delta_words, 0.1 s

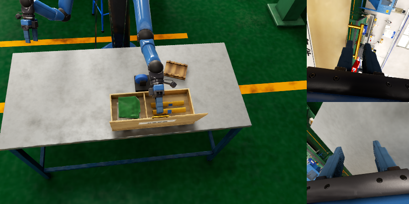R -652 1274 1100, 0 79 -61, 27 59 76, 61. L 119 1139 574, 12 31 -94, 4 -95 -31, 23. Base. Camera 2312, 7 88 48, 100 -8 0

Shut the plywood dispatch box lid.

R right 0 L down 1 near 5 B500500500
